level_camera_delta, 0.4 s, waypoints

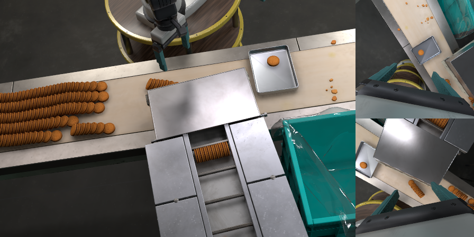R -174 1230 1050, 1 100 -1, -64 0 -77, 102. L 154 1170 1257, 0 100 0, -64 0 -77, 110. Camera 2358, -11 83 55, 99 13 0

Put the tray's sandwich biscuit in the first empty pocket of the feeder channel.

R575526541494500493462 L536500543500500500500
